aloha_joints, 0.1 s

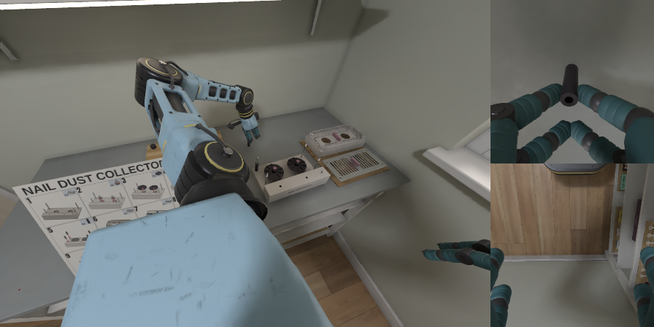R joints 108 22 -87 99 108 -97 -12, 411 -21 275, 0 0 -100, 0 100 0, 112, tips 19 -66 131, 19 66 131, -19 66 131, -19 -66 131. L joints 59 113 -87 91 108 -52 -115, 293 646 71, 23 2 -97, -5 100 1, 7, tips 18 10 131, 19 -14 132, -19 -7 130, -19 4 130. Torso joints 701. Base. Head 72 49. Camera 76 77 578, 20 63 -75, 95 -30 0
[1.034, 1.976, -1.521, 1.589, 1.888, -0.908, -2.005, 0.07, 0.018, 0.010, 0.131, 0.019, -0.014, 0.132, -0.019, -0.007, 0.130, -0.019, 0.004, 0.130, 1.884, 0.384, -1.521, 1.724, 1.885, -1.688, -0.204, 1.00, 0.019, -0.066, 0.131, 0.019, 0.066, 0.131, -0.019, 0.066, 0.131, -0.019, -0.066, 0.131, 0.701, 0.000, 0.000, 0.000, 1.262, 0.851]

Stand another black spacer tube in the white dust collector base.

[1.031, 1.947, -1.379, 1.626, 1.834, -1.032, -1.911, 0.00, 0.018, 0.000, 0.127, 0.019, 0.002, 0.125, -0.019, 0.005, 0.125, -0.019, -0.008, 0.123, 1.883, 0.383, -1.521, 1.722, 1.885, -1.687, -0.206, 1.00, 0.019, -0.066, 0.131, 0.019, 0.066, 0.131, -0.019, 0.066, 0.131, -0.019, -0.066, 0.131, 0.701, 0.000, 0.000, 0.000, 1.261, 0.851]
